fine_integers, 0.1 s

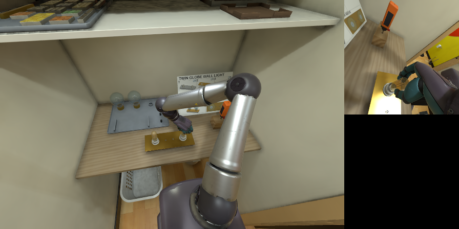R 447 3 963, 1 -1 -100, -39 -92 1, 25, tips 16 26 124, 24 65 126, 6 66 125, -10 42 56, -22 42 51. Base. Camera 20 141 1611, 65 -10 -75, -15 -99 0
44658,276,96292,30697,-6196,195,2514,1638,2552,12407,2395,6534,12576,592,6598,12504,-1046,4247,5607,-2187,4157,5108,0,0,0

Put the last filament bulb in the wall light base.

44554,397,96435,31401,-4088,29,2909,1538,2252,12407,2395,6834,12576,592,6898,12504,-1067,4272,5571,-2115,4069,5189,-1,-1,0
